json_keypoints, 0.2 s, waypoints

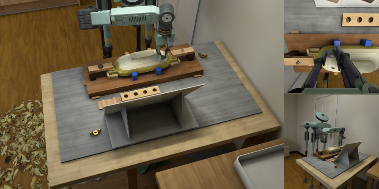R 556 68 165, 0 -1 -100, 0 -100 1, 28. Base. Camera 1520 -328 1120, -60 18 -78, 28 96 1
{"arm": {"points": [555.8, 68.5, 285.5, 556.1, 91.6, 165.4, 556.0, 44.0, 165.6]}, "base": [0.0, 0.0, 0.000]}

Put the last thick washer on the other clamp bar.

{"arm": {"points": [533.4, 121.8, 293.5, 533.3, 143.6, 173.5, 533.2, 100.7, 173.4]}}
